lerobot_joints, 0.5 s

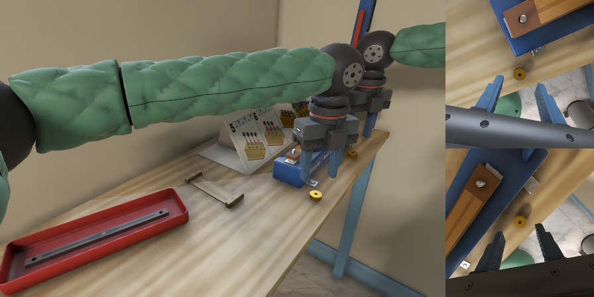R joints 103 41 -106 90 99 -82 45, 868 -227 71, 1 0 -100, 6 -100 0, 49. L joints 92 25 -90 104 91 -90 82, 718 -47 68, 0 0 -100, 6 -100 0, 51. Torso joints 454. Camera 304 197 369, 88 -10 -47, -13 -99 -5
{"right_j1.pos": 102.6, "right_j2.pos": 40.7, "right_j3.pos": -105.8, "right_j4.pos": 90.5, "right_j5.pos": 98.9, "right_j6.pos": -81.8, "right_j7.pos": 44.6, "right_grip.pos": 44, "left_j1.pos": 92.1, "left_j2.pos": 25.1, "left_j3.pos": -90.3, "left_j4.pos": 104.1, "left_j5.pos": 91.4, "left_j6.pos": -89.9, "left_j7.pos": 82.3, "left_grip.pos": 46, "t1.pos": 454.3}

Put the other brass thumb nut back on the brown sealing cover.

{"right_j1.pos": 101.3, "right_j2.pos": 40.7, "right_j3.pos": -106.0, "right_j4.pos": 90.5, "right_j5.pos": 97.8, "right_j6.pos": -80.8, "right_j7.pos": 44.6, "right_grip.pos": 38, "left_j1.pos": 91.1, "left_j2.pos": 25.0, "left_j3.pos": -90.8, "left_j4.pos": 104.1, "left_j5.pos": 90.3, "left_j6.pos": -89.2, "left_j7.pos": 82.4, "left_grip.pos": 38, "t1.pos": 454.2}
